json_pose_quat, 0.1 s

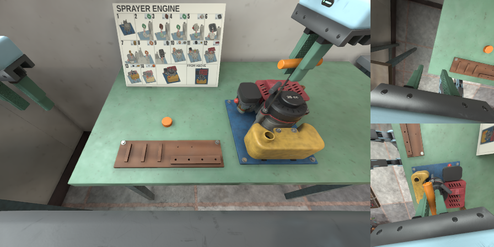R 456 -217 235, -1 -1 -100, 99 12 -1, 15. L 414 320 188, 0 1 -100, 0 -100 -1, 44. Base. Head 0 54. Camera 212 0 397, 58 0 -81, 0 -100 0
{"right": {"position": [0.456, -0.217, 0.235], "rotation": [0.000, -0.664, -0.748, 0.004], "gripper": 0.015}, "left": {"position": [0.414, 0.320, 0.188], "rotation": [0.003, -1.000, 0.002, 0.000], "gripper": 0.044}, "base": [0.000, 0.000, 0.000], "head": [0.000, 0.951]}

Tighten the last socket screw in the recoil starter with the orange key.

{"right": {"position": [0.456, -0.217, 0.236], "rotation": [0.001, -0.475, -0.880, 0.003], "gripper": 0.000}, "left": {"position": [0.414, 0.320, 0.187]}}
